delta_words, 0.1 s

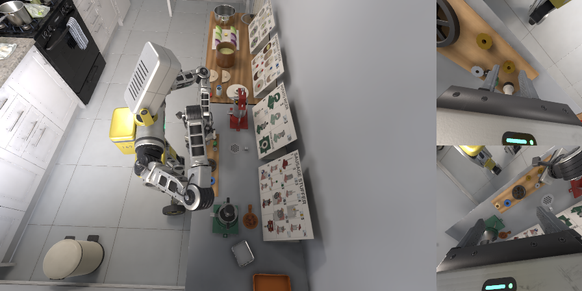R -68 781 442, 0 100 1, 40 -1 92, 110. L -41 1110 644, 1 100 0, -48 0 88, 42. Base. Camera 1161, 3 88 48, 100 -3 0

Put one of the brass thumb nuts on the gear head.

R right 0 L right 1 down 19 away 1 tipaway 0
